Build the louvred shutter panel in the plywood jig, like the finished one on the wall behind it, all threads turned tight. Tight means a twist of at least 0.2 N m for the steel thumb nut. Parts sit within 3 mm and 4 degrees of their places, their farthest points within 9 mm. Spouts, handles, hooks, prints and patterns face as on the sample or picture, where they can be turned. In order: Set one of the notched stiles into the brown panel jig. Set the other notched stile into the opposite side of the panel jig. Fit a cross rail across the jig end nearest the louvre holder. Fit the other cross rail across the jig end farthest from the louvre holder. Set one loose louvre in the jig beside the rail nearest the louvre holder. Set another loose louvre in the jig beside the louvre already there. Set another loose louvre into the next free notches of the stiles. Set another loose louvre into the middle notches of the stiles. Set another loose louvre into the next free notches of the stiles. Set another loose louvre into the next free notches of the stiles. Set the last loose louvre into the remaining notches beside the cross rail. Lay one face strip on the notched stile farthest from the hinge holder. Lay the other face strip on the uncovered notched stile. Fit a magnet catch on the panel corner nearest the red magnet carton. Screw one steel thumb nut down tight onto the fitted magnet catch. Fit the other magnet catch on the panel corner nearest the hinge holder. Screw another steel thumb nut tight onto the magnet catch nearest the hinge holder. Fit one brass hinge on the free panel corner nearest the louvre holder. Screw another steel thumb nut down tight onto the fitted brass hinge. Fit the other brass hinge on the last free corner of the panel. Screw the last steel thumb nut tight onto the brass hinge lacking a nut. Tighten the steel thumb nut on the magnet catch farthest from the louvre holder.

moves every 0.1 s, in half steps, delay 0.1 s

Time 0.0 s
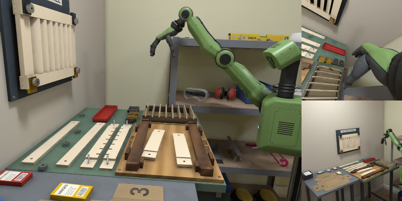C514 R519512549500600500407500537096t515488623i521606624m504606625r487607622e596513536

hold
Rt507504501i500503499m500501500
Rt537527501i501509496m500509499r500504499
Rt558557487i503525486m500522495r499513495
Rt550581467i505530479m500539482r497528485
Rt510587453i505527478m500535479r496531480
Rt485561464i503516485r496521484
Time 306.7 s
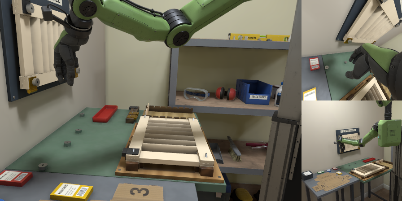C514 R443524406500600504437497577034t515521624i523570625m506570625r490540565e519488429

R484478497502490501500r500500501
hold
hold
hold
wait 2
R501506498e500506500
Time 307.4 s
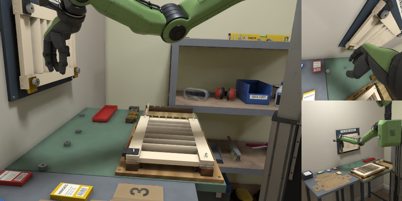C514 R439519405500600505430496571034t515522624i524571625m506571625r490540566e517485428

R500514500e500516500
R500524500500500500500e500526500
R500532500e500534500
R501542498e500540500
R501552498e502546501
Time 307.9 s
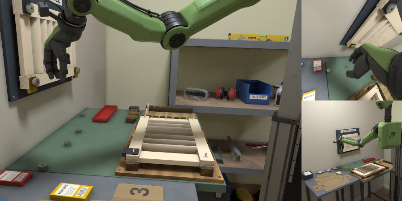C514 R439525405500600505430496571034t515522624i524571625m506571625r490540566e517491428

R500552500e502546501
R500544500e502544501
R500544500e500544500
R500544500e500544500
R500542500e500544500
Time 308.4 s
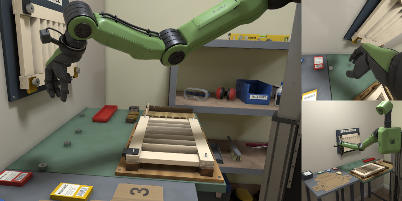C514 R439539405500600505430496571034t515522624i524571625m506571625r490540566e517503428

R500542500e500544500
R502546501e502546501
R502542501e500544500
R501540498e500542500
R501540498e500542500
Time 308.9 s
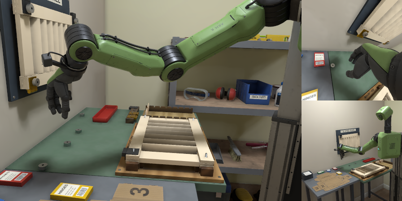C514 R440551405500600505430496571034t515522624i524571625m506571625r490540566e517515428

R500542500e500542500
R500544500e500544500
R500544500e500544500
R500544500e500544500
R500542500e500542500
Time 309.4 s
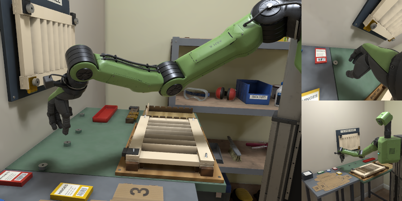C514 R439563405500600505430496571034t515522624i524571625m506571625r490540566e517527428

R500542500e500542500
R501540498e500542500
R501534498e498540499
R500524500e497534501
R500514500e499520502
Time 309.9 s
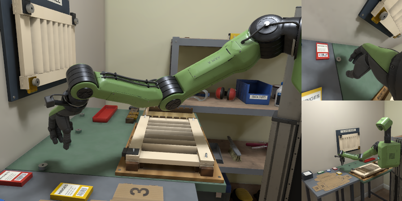C514 R439573405500600505430496571034t515522624i524571625m506571625r490540566e517538428

hold
hold
hold
hold
hold
R479484502497496501500
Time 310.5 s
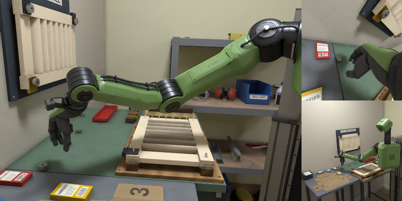C514 R439574405500600505430496571034t515522624i524571625m506571625r490540566e517541428

R457472503497490501500
R444490505497484501500
R442522504496480501500
R453548502496482499500
R470560501497486497500
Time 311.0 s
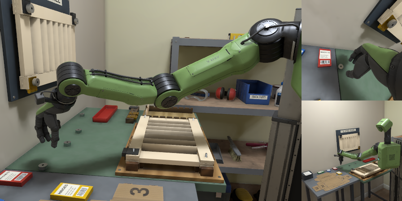C514 R428573406499600502423498564034t515522624i524571625m506571625r490540566e514536424

R483554501498490499500
R489538501497492501500
R494520500
hold
hold
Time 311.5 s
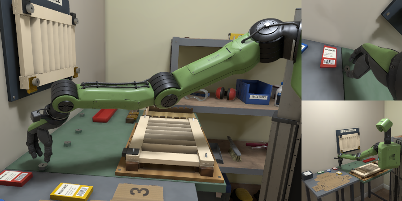C514 R423585406500600500418500557034t515522624i524571625m506571625r490540566e513535421

R502500501
hold
hold
R501518503
R501534503500498500500
R501538503500496500500
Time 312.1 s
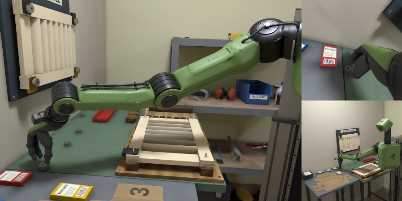C514 R424587407500600500417500556034t515522624i524571625m506571625r490540566e514535421

R500528500500496500500
R500516500
hold
hold
Rt500504500i500496500m500496500
Rt500505500
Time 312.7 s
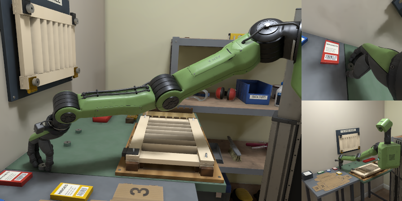C514 R423592407500600500416500554034t515522624i524571625m506571625r490540566e514536420

Rt500505500i500495500m500495500
Rt500504500i500495500m500495500
Rt500504500i500495500m500495500
Rt500504500i500495500m500495500
Rt499500500i499500500m500495500
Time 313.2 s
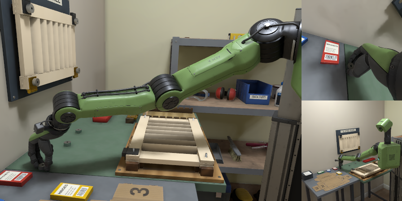C514 R423592407500600500416500554021t515528624i524564625m506564625r490540566e514536420

Rt500501500i499499500m501500500
Rt500506498i499497499m500499499r500500499
Rt501510498i499495499m500498499r500500497
Rt500508498i500496499
Rt501508498i500495499m500497499r500500497
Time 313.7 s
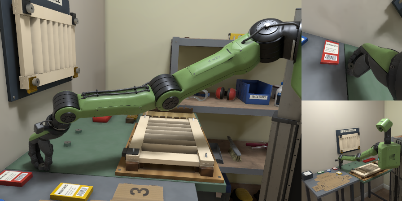C514 R423592407500600500416500554019t515529624i524563626m506562625r490540565e514536420

Rm500496498r500500497
Rt501508498r500500497
R501500498r500500497
Rt501509498r500500497
hold
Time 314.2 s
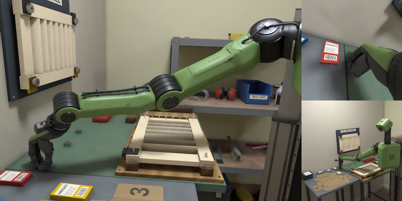C514 R424592407500600500416500554018t515529624i524563626m506562625r490540560e514536420

R500494500r500501498e500494500
R500484500e500482500
R500470500e500470500
R500458500i498495498r500501499e500462500
R502450501e499460502
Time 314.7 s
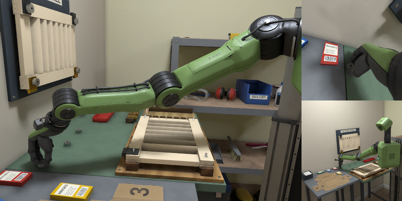C514 R423589407500600500416500554018t515529624i525563626m506562625r490541557e514533420

R500448500e499456502
R500452500r500501499e500456500
R501456498e500458500
R503458499e500460500
R502458501e500458500
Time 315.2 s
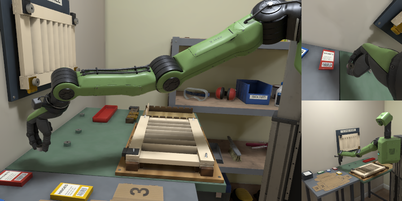C514 R423576407500600500416500555018t515529624i524563625m506562625r490543556e514521420

R500454500t501508498i500495499m500498499e500456500
R500458500e500458500
R500460500e500460500
R502460501e500460500
R503456499e500458500
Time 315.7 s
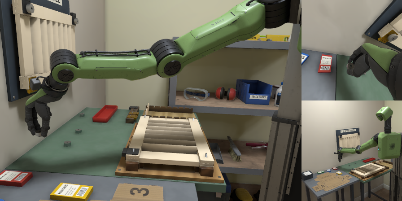C514 R423564407500600500416500555018t515529624i524563626m506562625r490543556e514510420

R503454499e500456500
R500454500e500456500
R500456500e500458500
R500460500e500458500
R500468500e501458498
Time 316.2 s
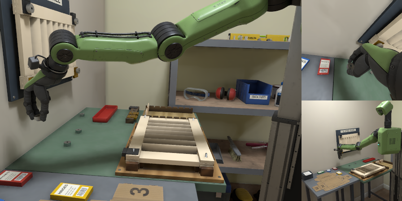C514 R423552407500600500416500555018t515529624i524563626m506562625r490543556e514498420

R502478501t502509498i499494498m500496499e501468498
hold
R500498500
hold
Rt501510498
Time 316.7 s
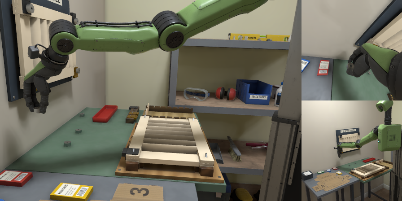C514 R424548407500600500416500554018t516529624i525563625m506561625r490543556e514491420

hold
R504498499t501510497
R521506500503506499500i498494498
R542516501504514499500t501511497
R566524502506518500500
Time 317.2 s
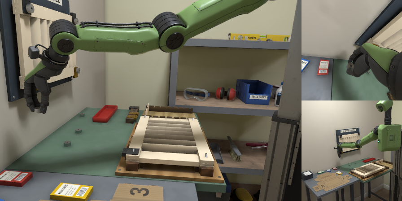C514 R425548407500600500417500556018t516529624i524563625m506562625r490543556e515493421

R585530504508520501500i499493498
R593532505506518500500
R595530505506516502500
R595530505503512503500
R595532505503510503500
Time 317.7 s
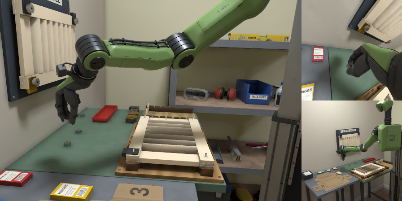C514 R447556408499600506428495569018t516530624i524563625m506562625r490543556e525507433

R596532508501508503500
R596532508499506502500
R594532507497504501500
R592532507496504501500
R586530507494504498500
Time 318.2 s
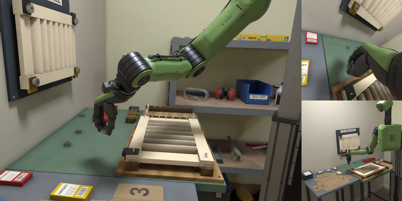C514 R473564410496600506432493573018t516530624i524563625m506562625r490543556e538515447

R578528506494504498500
R559522506495504496500
R539516504
R519510500
R507504498
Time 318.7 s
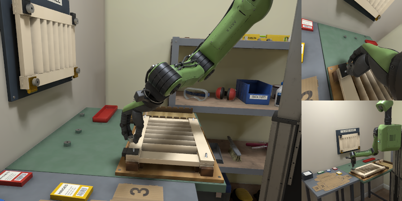C514 R491570412498600502435497576018t516530624i524563625m506562625r490543556e548518455

hold
hold
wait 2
R499504497498500499500t500510497m499496498
R499510497
R499514497
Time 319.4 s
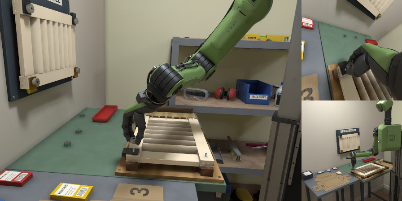C514 R492571412498600502435498576018t516530624i524563625m506562625r490543556e548519455

R498514499499500497500
R500512500
R500510500498500499500
R500510500
R500508500
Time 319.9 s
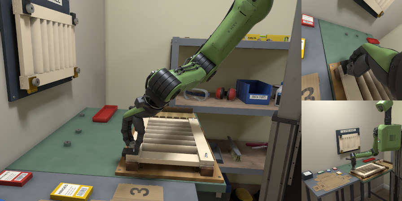C514 R491575412499600500435499576017t515530624i524563625m505561625r490543556e549520454

R501506498
R501506498
R500506500500500500500
hold
hold
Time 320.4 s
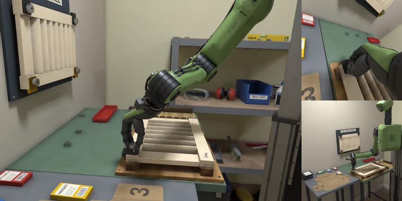C514 R491576411500600500435500576017t515530624i524563625m505562625r490543556e549520454

hold
R501502503
hold
R497500501
hold
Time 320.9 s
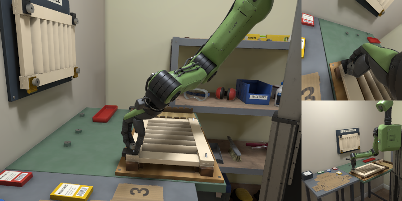C514 R492576411500600500435500576017t515530624i524563625m505562625r490543556e549520454

R498498499
R501500498
R503500499
R504500499
R504498501
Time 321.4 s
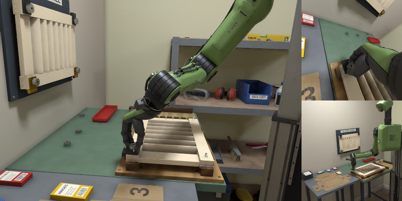C514 R491576411500600500435500576017t515529624i524562625m505561625r490543556e549520454

R501498503
R499500504
R499500504
R497500503
R496500501
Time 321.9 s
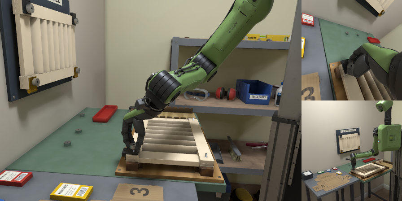C514 R492576412499600500435500576017t515529624i524562625m505561625r490543556e549520455

R496500499
R499500497
R499500496
R501500496
R503500497500500500500
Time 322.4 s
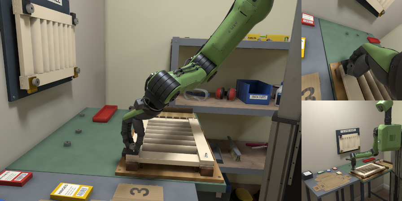C514 R491576411500600500435500576017t515529624i524562625m505561624r490543556e549520454

R504498499
R506498502
R505500504
R503500505
R501500504
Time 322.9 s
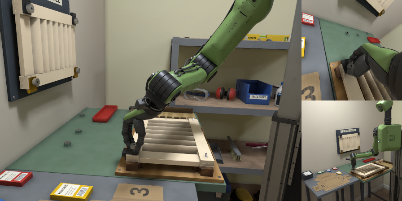C514 R492576411500600500435500576017t515529624i524562625m505561625r490543556e550520454

R499500504
R499500504
R497500503500500500500
R497500501
R498502499
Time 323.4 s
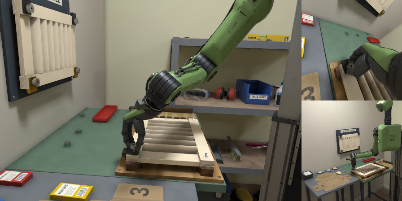C514 R492576412499600500435500576017t515529624i524562625m505561625r490543556e550520455

hold
R500502500
R500502500
hold
hold
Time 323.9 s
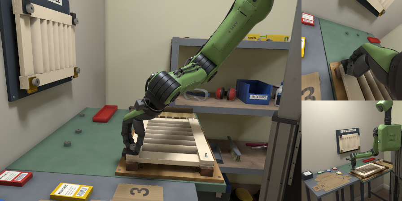C514 R491577411500600500435500576017t515529624i524562625m505561624r490543556e550520454

hold
R501496496500500500500t500506499i499497499m500499500
R504496493t500501500i500501500m500500501
R506496489498500499500t500498500i500501500m500501500
R506496489498500499500t500497500i500502500m500502499
R507498490t500495500i500503500m500503499
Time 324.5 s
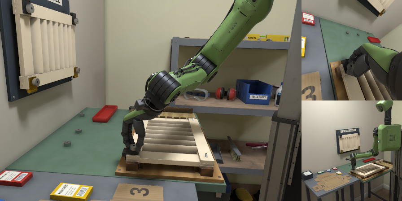C514 R492576411500600499435501576020t515528624i524564625m505563626r490543556e550520454

R509498490498500499500t500492500i500508499m500508499r500499502
R513498500t500494500i499507499m501508499r500499505
R520498509500500500500t500497500i498506499m501507499r500498507
R525500512m501503500r500498506
R527500509i499501500m501500501r500499505
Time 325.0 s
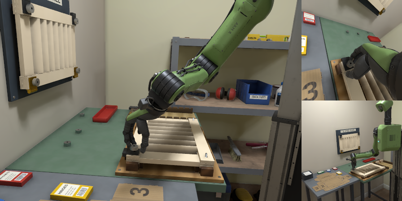C514 R495576410501600498435502576039t515521624i524575625m506574624r490541561e551521455

R526500498499502497500i500499500
R521500486497502497500i500498500
R512500476497500497500i501497500m500499500r500500501
R503498472497500497500i501495500
R493498470497500497500i501494500
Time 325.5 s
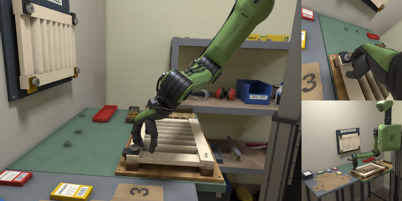C514 R501576409503600497436504577040t515520624i523578625m507574625r490540566e554522455

R483498469496498499500i502494500
R475500467496494499500i502492500
R468500462i504491500
R460500460494492500500i506489500
R455500458493490502500i508487499
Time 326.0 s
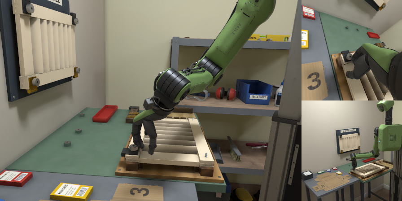C514 R500576407506600497438506578041t515520624i517579626m506573625r490540566e553523450

R447500462492488504500i509487499
R441500466494486506500i512486498m500501500
R489508490501500498500t500497500i514489498m500503500 B500500500
R491510489i515492498
Rm501502500
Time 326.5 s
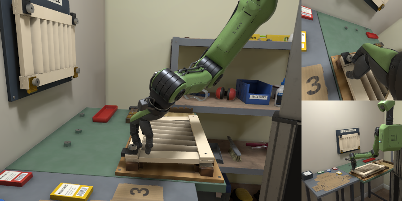C514 R499576407507600499441505581039t515520624i518574625m504574625r490540566e551523447

Ri509496500
Ri509498500m501500500
Ri509499500
Ri508501500m501500500
R479506474i508502501
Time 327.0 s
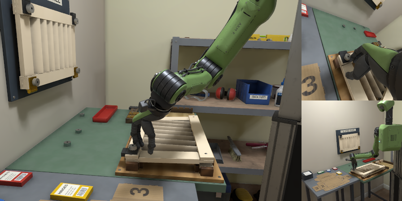C514 R500576409508600501442504582040t515518624i524569624m505576625r490540566e552523448

R480506477i508503501
R482506477i508504501
R483506480496492501500i509504501
R485506481i509505501
R485508481i508505501
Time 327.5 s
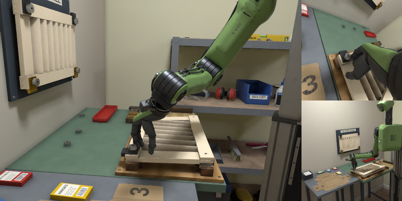C514 R500576409508600500442504581041t515518624i524571625m506576625r490540566e552523449

R487508483i508506500
hold
R488508484i507505500
R490506486
R490506486
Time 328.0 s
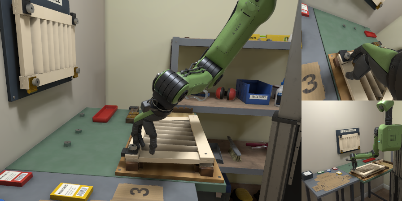C514 R501576409507600500441504581042t515518624i526575625m506576625r490540566e553523450

R490506486i506504500
R492506487
R491506489i505504500
hold
Ri504504501
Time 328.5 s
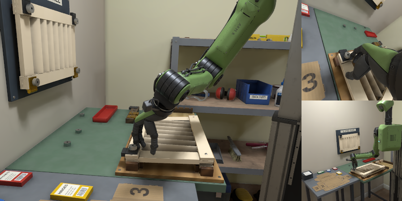C514 R501576409507600500441505580043t515518624i527576625m506576625r490540566e553523450

Ri503504501
hold
R490506491i502503500
R494506492i502503500
R498506493i501503500
R500504494
R499504496i501503500
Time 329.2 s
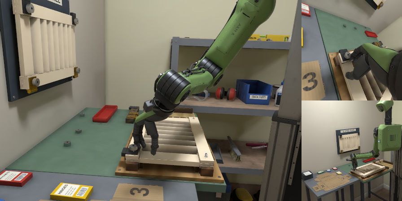C514 R502576408507600499440505580044t515518624i525577626m506576625r490540566e553523451

R501502498
R503502499i500501500
R504502499
R506500500i499499500
R508500502
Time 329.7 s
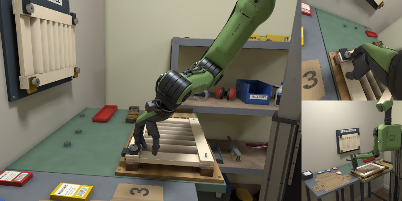C514 R503577408507600499439505579045t515518624i525579626m506576625r490540566e554523452

R507500504i499498499
R505500504
R506500502i499499500
R506500502
R506500502
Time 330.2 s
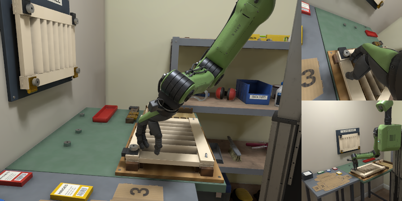C514 R504577409507600499439506579044t515518624i524577625m506576625r490540566e555523453

Ri500499500
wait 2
R498498499t500501500
R494498498499500502500t500505500i500497500m500498500r500500499
R490496497497498503500t500500501i500499500m501500500r499500500
R491496495t500504500i500498500m500498500r500500499
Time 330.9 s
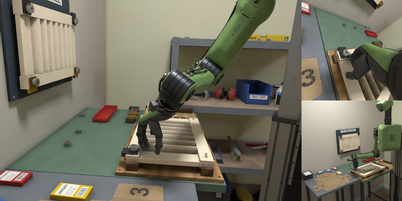C514 R504576409507600499439505579041t515519624i524575625m506575625r490540566e555523453

R490498497499498504500t500501500r500500501
R489498496t500501500
R490496497499498504500
R491496495497498503500
R495498490
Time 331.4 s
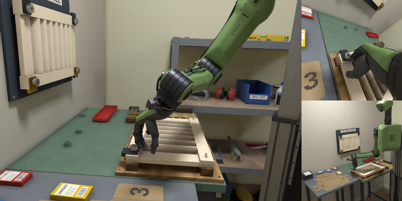C514 R502576408504600497438505578037t515521625i523573625m506573625r490540566e554523454

R494498486498500499500i501501500
R495498484
R493498483498498499500i502502500
R490498486
R489498488i503504501
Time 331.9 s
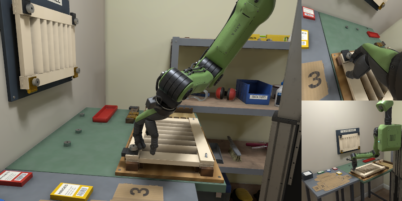C514 R501575406505600495438507578036t515520625i522570625m506573625r490540566e554523452

R489500490498498499500i503506501
R490502493i502507501
R493504496i502507501
Ri501508501
Ri501508501
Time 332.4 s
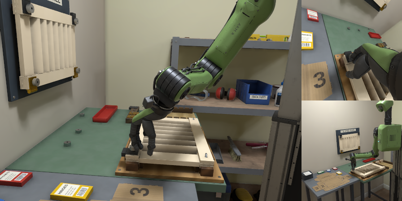C514 R499575403505600494437507577036t515520625i524570625m506572625r490540566e553523449

Ri501508501
R496504499i501509501m501502501
R492504498
R491504495i501510501
R487504494
